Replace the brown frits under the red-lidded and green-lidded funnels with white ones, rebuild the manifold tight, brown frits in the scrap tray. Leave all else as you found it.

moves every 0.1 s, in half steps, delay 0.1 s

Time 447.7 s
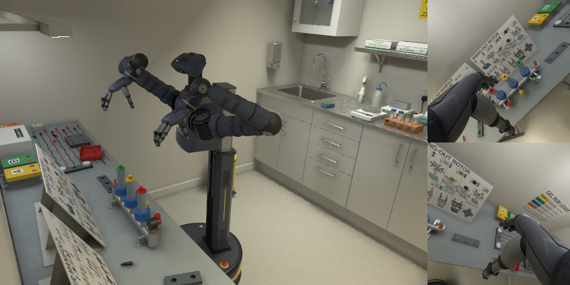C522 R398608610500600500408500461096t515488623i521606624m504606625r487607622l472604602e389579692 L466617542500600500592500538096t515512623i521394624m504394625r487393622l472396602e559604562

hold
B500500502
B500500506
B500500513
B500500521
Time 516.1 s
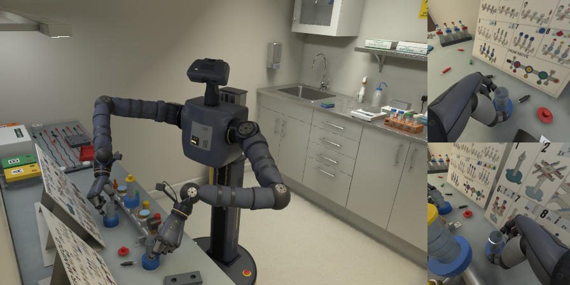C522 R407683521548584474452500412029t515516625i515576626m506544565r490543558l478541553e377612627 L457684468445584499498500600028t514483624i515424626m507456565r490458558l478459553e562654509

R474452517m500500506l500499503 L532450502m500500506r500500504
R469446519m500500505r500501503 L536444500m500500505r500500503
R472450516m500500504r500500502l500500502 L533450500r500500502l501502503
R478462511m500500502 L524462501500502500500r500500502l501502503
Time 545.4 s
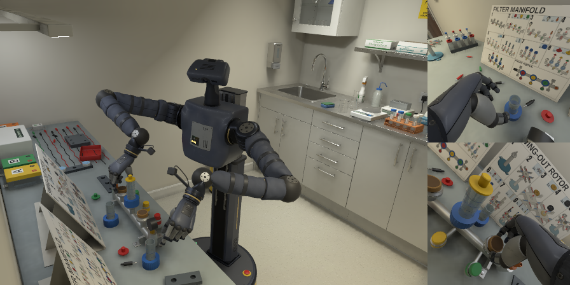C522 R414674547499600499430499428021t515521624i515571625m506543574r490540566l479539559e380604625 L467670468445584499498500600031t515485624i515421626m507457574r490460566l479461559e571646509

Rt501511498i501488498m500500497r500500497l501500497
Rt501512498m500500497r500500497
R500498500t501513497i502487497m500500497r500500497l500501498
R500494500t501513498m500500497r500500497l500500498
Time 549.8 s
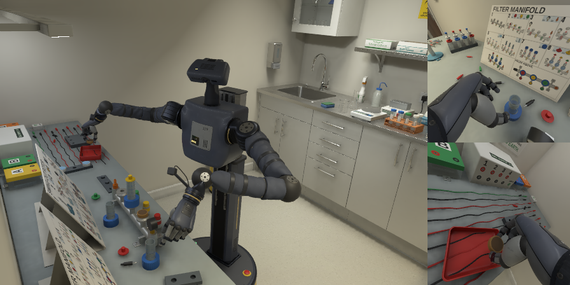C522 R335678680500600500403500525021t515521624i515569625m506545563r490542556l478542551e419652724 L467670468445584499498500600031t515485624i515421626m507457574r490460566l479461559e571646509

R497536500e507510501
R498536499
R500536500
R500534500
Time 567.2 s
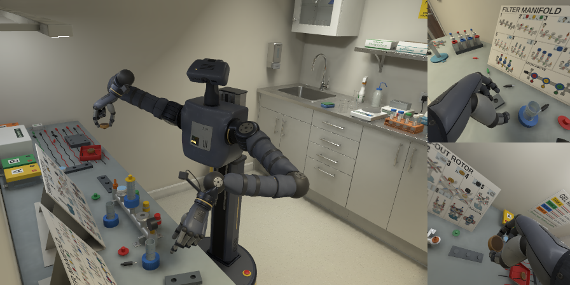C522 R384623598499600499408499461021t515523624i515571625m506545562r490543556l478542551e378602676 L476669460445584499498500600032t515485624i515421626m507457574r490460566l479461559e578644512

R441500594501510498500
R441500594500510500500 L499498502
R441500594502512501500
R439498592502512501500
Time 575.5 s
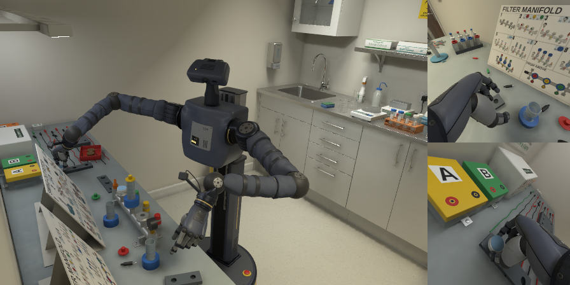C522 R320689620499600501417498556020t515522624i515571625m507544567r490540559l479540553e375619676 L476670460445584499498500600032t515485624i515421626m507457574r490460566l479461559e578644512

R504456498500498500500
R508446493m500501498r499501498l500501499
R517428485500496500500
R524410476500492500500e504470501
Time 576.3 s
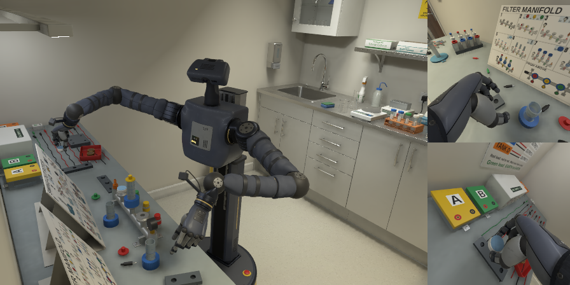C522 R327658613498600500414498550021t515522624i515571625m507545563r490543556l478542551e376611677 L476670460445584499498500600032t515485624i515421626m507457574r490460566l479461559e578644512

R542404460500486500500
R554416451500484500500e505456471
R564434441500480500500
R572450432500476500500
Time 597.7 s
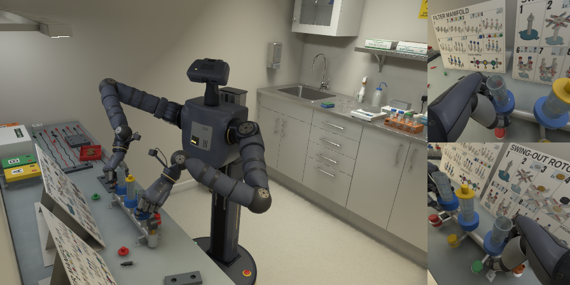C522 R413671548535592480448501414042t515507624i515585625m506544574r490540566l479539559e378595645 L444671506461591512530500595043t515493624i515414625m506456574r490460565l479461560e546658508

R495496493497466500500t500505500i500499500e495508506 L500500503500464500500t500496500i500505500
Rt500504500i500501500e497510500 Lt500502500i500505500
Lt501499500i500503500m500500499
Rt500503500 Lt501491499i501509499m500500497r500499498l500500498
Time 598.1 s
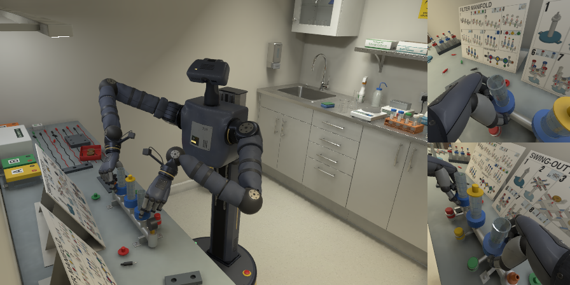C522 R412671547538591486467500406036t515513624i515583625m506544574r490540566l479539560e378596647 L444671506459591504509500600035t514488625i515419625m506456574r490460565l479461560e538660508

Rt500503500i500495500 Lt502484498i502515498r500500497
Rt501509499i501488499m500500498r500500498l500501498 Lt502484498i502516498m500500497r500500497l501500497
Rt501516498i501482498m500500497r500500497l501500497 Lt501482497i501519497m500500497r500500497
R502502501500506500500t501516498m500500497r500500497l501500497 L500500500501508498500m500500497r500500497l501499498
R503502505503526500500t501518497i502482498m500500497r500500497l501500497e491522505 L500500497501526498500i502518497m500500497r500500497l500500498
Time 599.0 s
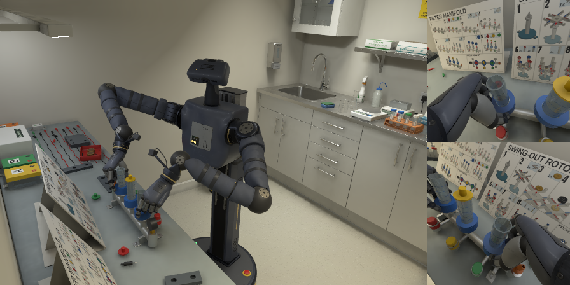C522 R413671548531592474435500424031t514516624i516581625m506544568r490540560l479539554e376602647 L444671505465592519546500589032t515486624i515421625m506456566r491460559l479460554e546658508

R509500505500590500500i501480497m500500497r500501497l500501498e523490401 L494500495502590501500e530448485
R510500503500590500500e535486388 L494502495502590501500m500499498r499499499l500499498e500460487
R510500503500592500500e552482380 L492500497502590501500
R510502500500594500500t503517497i502482497m500501498r500501499l500501499e560486382 L491500498500592500500
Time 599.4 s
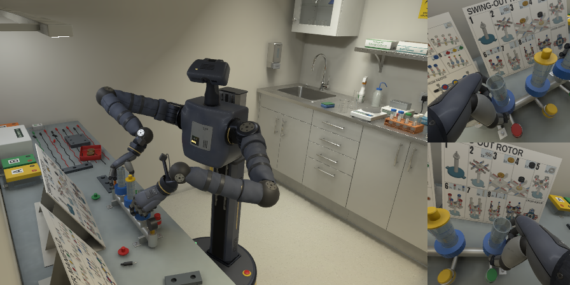C522 R414671548508591460402501481032t514515624i515580625m506544565r490541557l479540552e379602629 L443671504484591537591499542032t515486624i515421625m506455563r490459557l478459552e551650505

R511500499502596501500e567490390 L490500500500596500500r500499499
R511500499502596501500e580478400 L490500503500598500500
R510500497502594501500t503518497r499501499l500501499e573484418 L491500505500594500500
R508500496502576501500e552504441 L493500505500576500500
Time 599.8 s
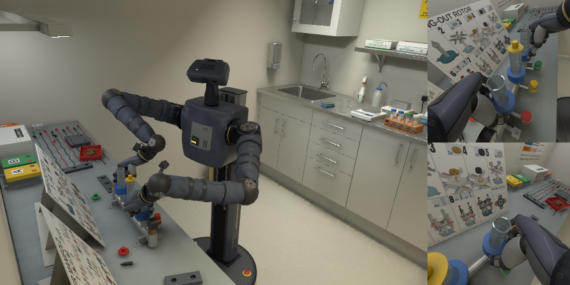C522 R415671548480591464413500549033t515515624i516580625m506545563r490542556l478541551e393598606 L442671504512591539596499473032t515485624i515421625m506455563r490458556l478459551e533648505

R505500497500552500500t502514498i500487498e534504463 L496500505500552500500t501487499i501514499r500499500
R503500500500526500500t500505500i500495500r501500500 L500500503500526500500t501496500i501505500r500499500
R502500501500504500500t499499500i500501500l500499501 L502500501500502500500t500501500i500499500r500501500
R499500504500474500500t500498500i501502500 L504500498497474500500t500502500i500498500r500501500
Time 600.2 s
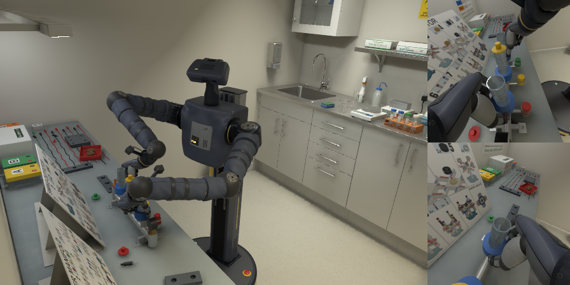C522 R415671548470591473433500574034t515514624i516581625m506545563r490542556l478542551e402598597 L442671505523591535583500444034t514486624i515420625m506455563r490457556l478459551e517643507

R495500506500446500500t500497500i500503500 L507500498497446500500t500503500i500497500
R492498507500418500500t500496500i500504500 L511502499498416499500t501504500i500496500
R491498505500400500500t500494500m500499505r500497503l501500501e446472585 L514500498500398500500t501505500i501495500m500501505r500500503l500500503
R489498504500398500500t500496500m500498507r499498506l501498505e443478598 L513498500499398502500m500501506r500501504l500501503
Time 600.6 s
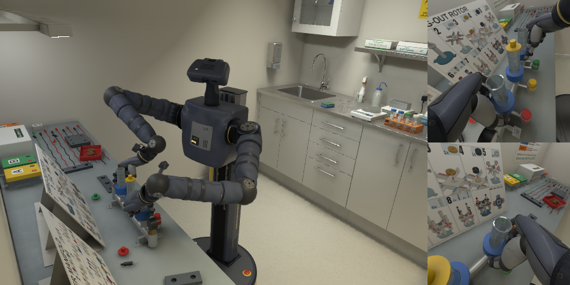C522 R414671548485591462407500536040t515510624i516585625m506545563r491542556l478541551e396595604 L443672504506591540599499488040t514490624i515416625m506455563r490458556l478459551e532648505

R490498503500406500500m500498507r499499505l500499504 L509498505502406501500m500500506r500501507l501502506
R490500500500410500500i499501500m500500506r500500503l500499503 L507500508502410501500m500500506l500501503e557516509
R488500498500408500500r500500504l500500502 L507502508500410500500m500500505r500501504l500500503e519550518
R490500497500406500500m500501503r500501504 L505500507500406500500r500500502l500500502e493548515
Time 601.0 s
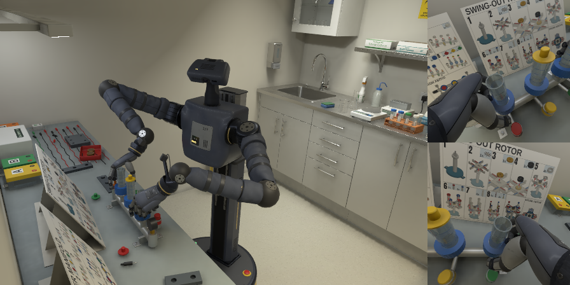C522 R414671548514591462406500466043t515507624i515586625m506543572r490540562l478539556e384593626 L444672505479592534584499555044t515493624i516413625m506456572r490459564l478460556e551650505

R491500495500412500500r500501503l501500502 L505498507500408500500m500500502r500500502e471528508
R492500494501418498500r500500502 L505498507500416500500e453518504
R492500491501428498500t500506500i500495500l501500502 L503500505500426500500t500495500i499506500l501501502
R492498491498442499500t500510500e503490512 L502502504501440498500
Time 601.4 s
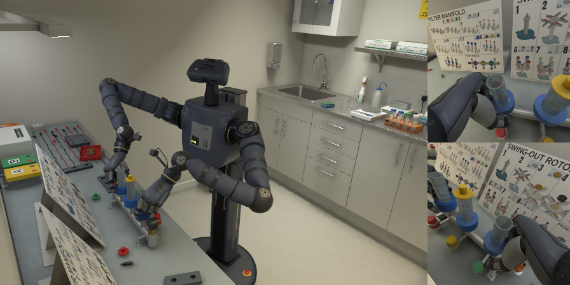C522 R413672548534592479445501416043t515507624i515587625m506544574r490540566l479539558e378595645 L444671506461591514534500594043t515493624i515413625m506456574r490460566l478461558e547658508

R496496492497460500500t500504500i500495500l500500501e498504506 L500500503500458497500t500495500i500505500
R498496496497480500500t500503500i501500500 L499500502500480497500t500496500i500505500
Rt500499500i500499500
Rt501506500i501492500m500500499r500500498l500500499 Lt501500500i500502500
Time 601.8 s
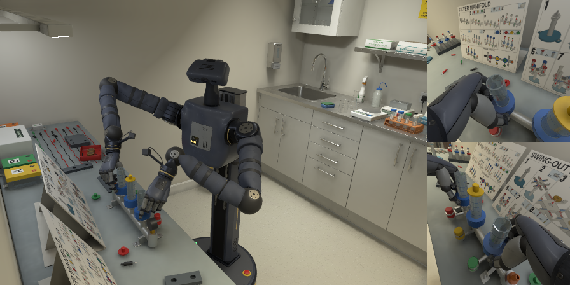C522 R412671547538591486467500406035t515513624i515583625m506544574r490540566l479539559e379594646 L444671506460591504510500600035t514488624i515420625m506456574r490460566l479461560e538660508

Rt501513499i501485499m500500497r500500497l500500497 Lt501493500i501508500m500500498r500500499l500499498
R500502503501508498500t501517498i501482498r500500497l501500497 L500500500500506500500t501486498i502514498m500500497r500500497l500500497
R502502504501526498500m500500497r500500497e488526508 L500500500500524500500t501482498i502517498m500500497l501500497
R503502505502542501500t501518497i502482497m500500497r500500497l501501498e480550509 L500500497500542500500m500500497r500500497l501500497
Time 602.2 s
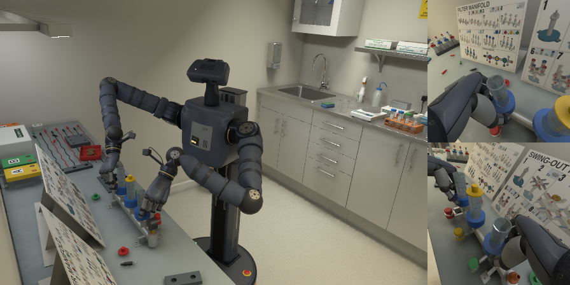C522 R412671547538591485463500407032t515515625i515581625m506544571r490540563l479539557e378594646 L444671506460591506514500599033t515487624i515421625m506456572r490460564l479461558e538659508

R504504508502560501500i502481497m500500497r500500497l500500498e478564498 L497500495500560500500t501482498i502519497m500500497r500500497
R505502507500580500500t502517497m500500497r500500497l500500498e489546466 L495502493500580500500m500500497r500500497l500500498
R508502506500592500500m500500497r500500497l500500498e506514428 L495502493502590501500m500500497r500500497l500500498e553452488
R509500505499592502500e521492402 L494502495502590501500e535426482
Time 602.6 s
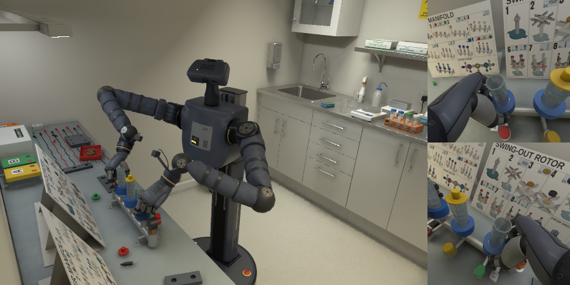C522 R413671548526591469423501436032t515516624i515581625m506544567r490540560l479540554e375604645 L444671505468592524559499580032t515486624i515421626m506456568r491460560l479461555e549657507

R509500505499588502500m500500497r500501498l500501498e534486389 L494502495502586501500m500500497r500499497l500499498e505444484
R509502505500588500500e546484384 L492500497500586500500
R509500502500590500500e558484385 L491500498500590500500m500500497l500499498
R510500500502592501500m500501498r499501499l500501499e565486393 L490502500500594500500i502518497m500499498r499499499l500499499
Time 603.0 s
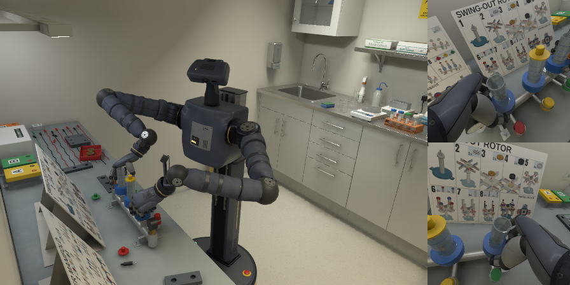C522 R414671548502591459400500496032t516515624i515580625m506544564r491541557l479541552e381602623 L443671504489591539596499529032t516486625i515421626m506456565r491459557l479460552e550646504

R511500499503594500500e580466403 L490500503500596500500
R510500497500594500500e579472417 L491500505500594500500t499484498i501518497m500499499r499499499l500499499
R507500498500578500500r500501499e554498441 L493500505500578503500
R506500499500556500500t501515498i501485498 L496500505499558502500t500487498i501515498r500499499
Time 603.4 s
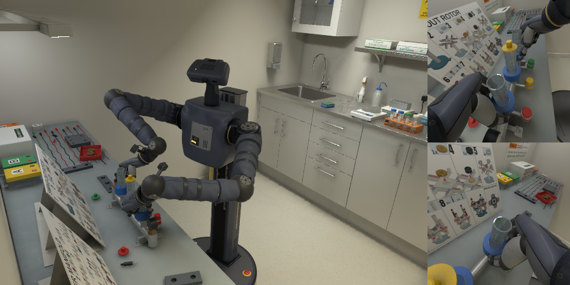C522 R415671548475591468420500560033t515515624i515580625m506545563r490541557l478542551e397597602 L442671504516591538592500461033t515486625i515421625m506455563r490458556l478459551e529645505

R504500501500530500500t500506500i500494500 L498500503498532499500t500494500i501506500
R502500501500508500500t500499500i500501500r500499501 L502500501498508499500t500501500i501499500r500500501l500500501
R500500503500478500500t500499500i500502500 L506500499500478500500t500501500i501498500r500501501
R496500505500450500500t500498500i500503500 L507500498500452500500t500502500i501497500
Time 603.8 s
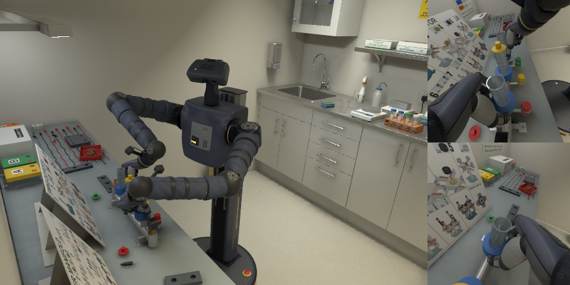C522 R415671548470591472432499573035t516513625i515581625m506545563r490541557l478542551e401599597 L442671504522591534584500446035t515487625i515419626m506455563r490458557l478458551e518642507

R492498507500422500500t499497500i500504500 L510502497500424500500t500504500i500497500
R489498507500402497500t499494500i500504500m500499504r500500502l500499503 L511500499498400499500t501506500i500495500m500501505r500500502l500500501
R491498505501400498500t499496500m500499506r500501504 L512498502499398502500t500504500m500501506r500500504l501502505
R492498504500408500500m500500506r500499505l501497504e444490599 L509496505500408503500i500498500m500500506r500501503l501501504
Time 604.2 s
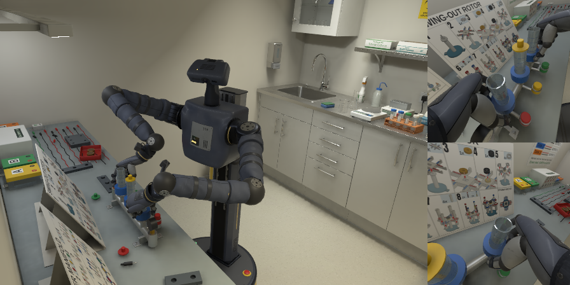C522 R414672548492592461402500521042t515508625i515586625m506544565r490541558l478541553e393595608 L443672504500592540600499504042t515492625i515414626m506456566r490459558l478459552e538647504

R490500500500414500500m500500506r500499503l501499504e450496601 L508498506502414501500m500500506r500501506
R490500497498414499500m500500505r500500502l500499504e451510610 L508502506500414500500m500501505l500500502e537516509
R490500497498412499500m500500504r500500502e457518609 L507500508500412500500r500500504e500554516
R490500497500414500500r500500502l500500502e469516598 L505500507500412500500m500500502l500500502e472568519
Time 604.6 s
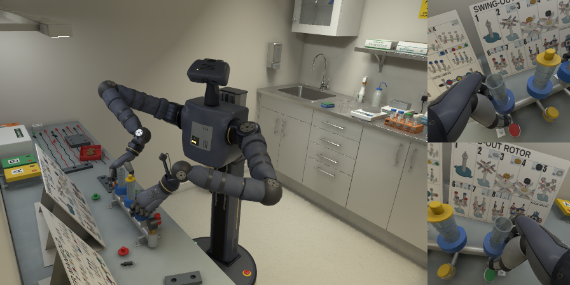C522 R414672548518592464410500457043t515507625i515586625m506544572r490541563l478539558e382595630 L444672505475592531578500563043t515493625i515413626m506456573r490460565l478460557e553647505

R491500495500418500500r500500502e484506572 L503498505500416500500e454548512
R493500492500422500500t500501500i500497500r500500502l501500501 L503500505501420498500t500499500i500502500l501501502
R493498492498434499500t500509500i500495500e503490522 L502500504501432498500t500491500i500510500
R493498492498450499500i500495500e497504510 L501500506500448500500t500498500i500503500
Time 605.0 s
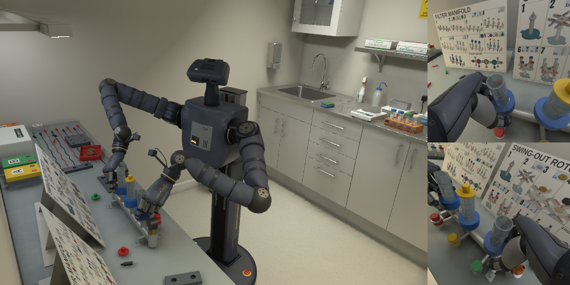C522 R413672548535592481450501413042t515508625i515585625m506544574r490540565l479539559e378596646 L444671506461591512528500596042t515493625i515415626m506456574r490460566l479461559e546658508

R497498495498470499500t500499500i500498500e495508506 L500502503498468499500t500501500
Rt500501500i500494500m500500499r500500499l500500499 Lt500501500i500502500
Rt501508499i501488499m500500497r500500497l500500497 L500500500501498498500t501492499i501510499m500500498r500500499l500500499
Rt501514498i501484498l501500497 Lt500500499i500501500m500501500r500500501l500500501
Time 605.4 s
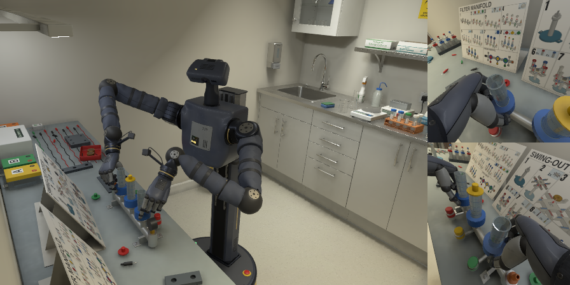C522 R412672547539591487467500406035t515513625i515581625m506544573r490540565l479539559e377596647 L444671506459591503509501600037t515490625i515419626m506456574r490460566l479461559e538659508

Rm500500497r500500497 L502500501t500501500i500501500m500500501
R503500505500516500500t501517497i502481497m500500497r500500497l501501497e495516503 L500500500500518500500t500493500i500507499m500500499r500500499l500500499
R505500507502538501500m500500497e488528508 L500500497500538500500t501485499i501515498m500500497r500500497l500500497
R505500507502554501500t502516498i502480497m500500497r500500497l500500498e488538496 L501500496501554498500t501482498i502518497l501500497
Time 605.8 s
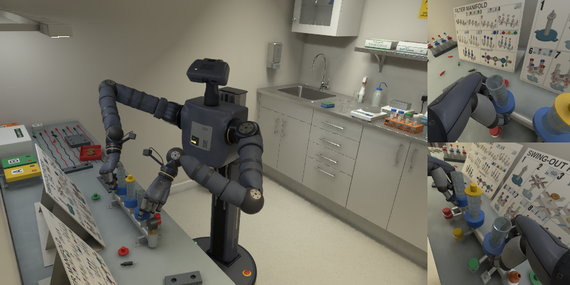C522 R412672548537591484459500409032t514515624i515580625m507544569r490540561l479539555e377597647 L444672505460591507518500598034t515488624i515421625m506456573r490460566l479461559e539659508

R507500508500570500500m500500497l500500498e490538477 L499500494501570498500m500500497r500500497l501499497
R507500508497586500500m500500497r500501497 L497500495500584500500t500482497i502519497m500500497r500500497e556464491
R511498506499590502500 L497500495502590501500m500500497r500500497l500500498e545442485
R512498504500588500500m500501497l500501499 L495500493503588502500m500500497r500500497l500500498e518440484
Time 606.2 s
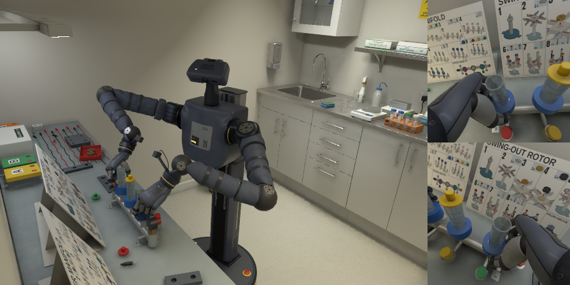C522 R413672548523591467418500443033t515514624i515580625m507544565r491541558l479540553e375604642 L444672505471592527566499575032t515486624i515421625m506457569r490460562l479460555e550654507

R510498503500588500500 L494500495502586501500e489464488
R510498503500590500500r499501499l500501499e554484384 L492500497502586501500t501483498m500500497r500499497l500499498e455490492
R512498502502592501500e561488388 L491500498502590501500
R511498499502592501500e572482396 L492500501502594501500m500500497r500499498l500499498
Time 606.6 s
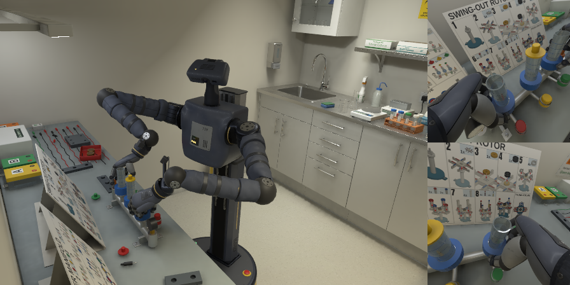C522 R414672548499591459400501505033t515514624i515579625m507545563r490542557l479541552e383601620 L443672504493591540598499520033t515486624i515421625m506456566r490459558l479459553e548646504

R511498496502594501500t502518497r500501499l500501499e578478408 L490500503500596500500
R511498496499588502500e566492427 L492500504499588502500m500499498r499499499
R508498496499568502500e548500449 L495498503499568502500
R504498498500544500500t501510499i501489499e536488470 L498498503500544500500t500490499i501512499r500499499
